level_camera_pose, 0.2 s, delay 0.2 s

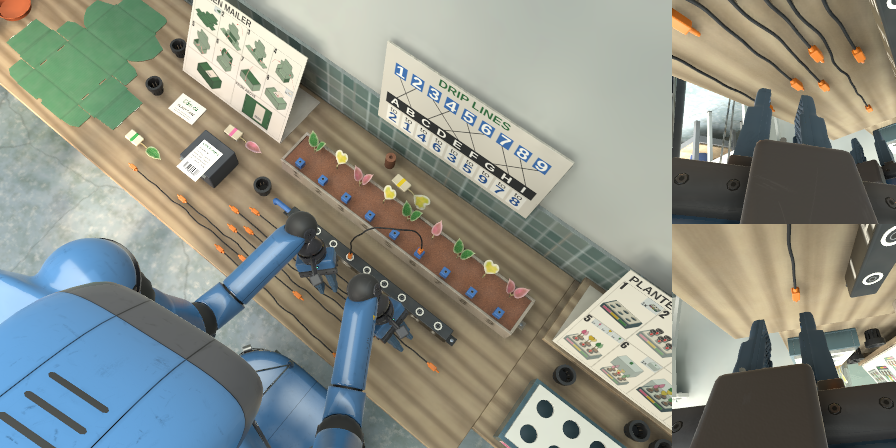R 163 1404 220, 46 81 -37, 64 0 77, 28. L -22 1399 358, 26 88 -40, 96 -27 5, 24. Base. Camera 1510, 0 94 35, 100 0 0
R541851305546581463564500577028 L494850339526588460596473505024 B500500500

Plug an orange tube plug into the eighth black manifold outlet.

R536852308545581463564500577028 L482847350512596474590479461024
